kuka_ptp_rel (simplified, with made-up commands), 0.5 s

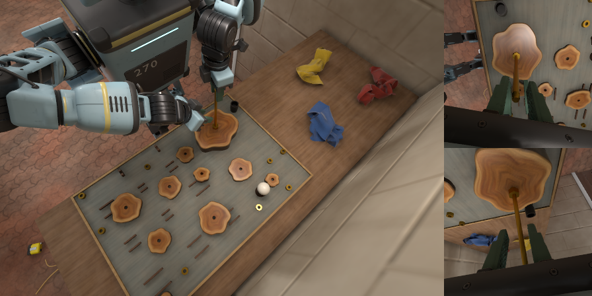R joints 146 28 -130 121 -37 22 139, 385 0 185, -1 65 -76, -100 -2 -1, 30. L joints 156 16 -117 105 -47 73 144, 387 47 272, 1 1 -100, 96 -28 1, 28. Torso joints 475. Base. Camera 706 -228 794, -29 29 -91, 64 76 4

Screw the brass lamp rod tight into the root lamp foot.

R: PTP_REL {A1 -0.04, A2 0.00, A3 0.02, A4 -0.06, A5 0.01, A6 0.05, A7 -0.03}
R: GRIP(30.9)
L: PTP_REL {A1 0.31, A2 -0.58, A3 -1.10, A4 0.14, A5 0.46, A6 -0.97, A7 4.35}
